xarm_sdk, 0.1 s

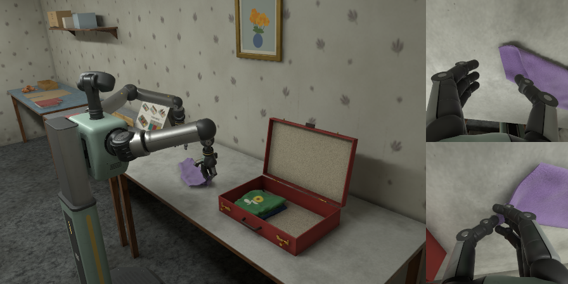R 538 -221 72, 8 8 -99, -1 100 8, 1, tips 0 -5 143, 23 2 145, 0 13 149, -23 1 145. L 654 204 111, 0 3 -100, 1 -100 -3, 65, tips 0 42 145, 23 -40 147, 0 -40 147, -23 -41 147. Base. Camera -530 -1569 949, 59 72 -36, 76 -65 -6
right.set_servo_cartesian([538.4, -220.5, 72.1, 175.3, 4.8, 180.0])
right.set_gripper_position(6)
right.move_thumb(0.0, -5.3, 143.1)
right.move_index(23.0, 1.7, 144.7)
right.move_middle(0.0, 13.3, 148.6)
right.move_ring(-23.0, 1.5, 144.7)
left.set_servo_cartesian([653.5, 203.9, 111.0, -178.1, 0.0, 0.6])
left.set_gripper_position(436)
left.move_thumb(0.0, 42.0, 144.7)
left.move_index(23.0, -40.5, 146.6)
left.move_middle(0.0, -40.4, 146.5)
left.move_ring(-23.0, -41.0, 146.6)
base.move(0.0, 0.0, 0.0)

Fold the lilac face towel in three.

right.set_servo_cartesian([538.3, -220.4, 72.4, 175.2, 4.8, 180.0])
right.set_gripper_position(1)
right.move_thumb(0.0, 1.2, 140.4)
right.move_index(23.0, 2.4, 144.7)
right.move_middle(0.0, 1.7, 144.0)
right.move_ring(-23.0, 1.3, 144.7)
left.set_servo_cartesian([665.3, 198.9, 92.1, -177.5, -0.4, -6.9])
left.set_gripper_position(441)
left.move_thumb(0.0, 42.2, 144.8)
left.move_index(23.0, -41.4, 146.7)
left.move_middle(0.0, -40.8, 146.6)
left.move_ring(-23.0, -41.3, 146.6)
